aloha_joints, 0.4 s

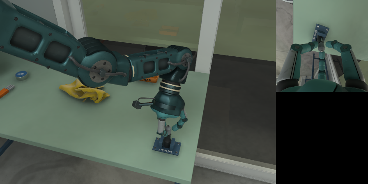R joints 32 40 40 -16 -110 -30, 457 -265 94, 11 -1 -99, 99 -7 11, 26, tips 0 -21 152, 18 11 152, -18 11 153. Torso joints 833. Base. Camera -105 -427 708, 71 33 -62, 41 -91 -3
[0.565, 0.704, 0.696, -0.283, -1.919, -0.515, 0.17, 0.000, -0.021, 0.152, 0.018, 0.011, 0.152, -0.018, 0.011, 0.153, 0.833, 0.000, 0.000, 0.000]

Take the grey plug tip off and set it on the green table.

[0.646, 0.723, 0.661, 0.204, -1.937, 0.366, 0.17, 0.000, -0.021, 0.152, 0.018, 0.011, 0.152, -0.018, 0.010, 0.153, 0.833, 0.000, 0.000, 0.000]
